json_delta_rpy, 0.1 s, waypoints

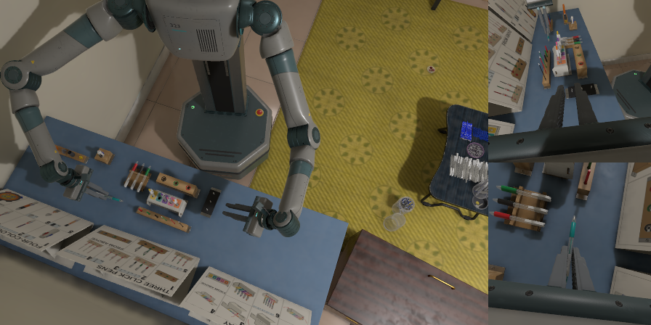R 632 -363 52, 6 34 -94, 99 -17 0, 9. L 666 160 176, -21 -79 -57, -97 26 0, 20. Base. Camera 958 301 1552, -33 -7 -94, -11 99 -4

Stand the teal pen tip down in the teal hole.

{"right": {"position": {"x": -49.1, "y": 100.0, "z": 99.1}, "rotation": {"roll": -35.8, "pitch": 5.7, "yaw": 34.0}, "grip": 0.00}, "left": {"position": {"x": -0.2, "y": 0.6, "z": -0.3}, "rotation": {"roll": 0.3, "pitch": 0.0, "yaw": -0.4}}, "base": {"forward": -0.1, "left": 0.1, "turn_left": 0.0}}
